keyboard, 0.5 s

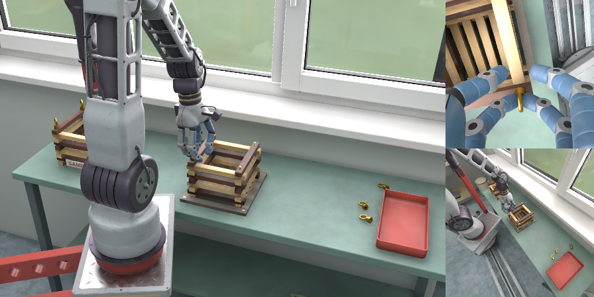R -67 710 1157, 10 99 -6, -53 0 -85, 23, tips 18 -20 147, 18 19 146, -18 8 146, -18 -8 145. Base. Camera 1584, 0 52 86, 100 0 0

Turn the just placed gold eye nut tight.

> a18 f1 s7 i4 e63 j2
